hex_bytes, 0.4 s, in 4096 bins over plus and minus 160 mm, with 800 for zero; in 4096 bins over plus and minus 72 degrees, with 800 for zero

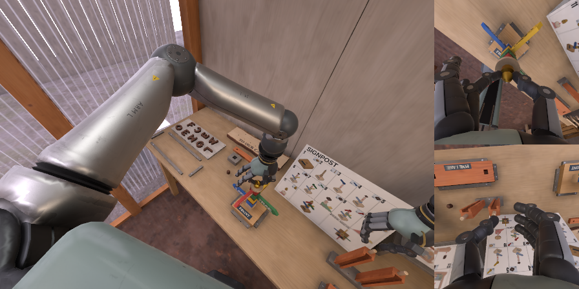R 467 544 128, -19 98 -5, -69 -10 72, 27, tips 0 -23 145, 23 21 147, 0 22 147, -23 22 147. L 160 575 341, -3 100 0, 99 3 -13, 15, tips 0 18 144, 23 -82 143, 0 -14 145, -23 -78 145. Base. Camera 834, 0 73 69, 100 0 0

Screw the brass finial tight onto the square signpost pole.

800800800800800800C828008008008008008008008008008008008007FB8028008067FF83AFFE800800800800819810800800800800800800800800800
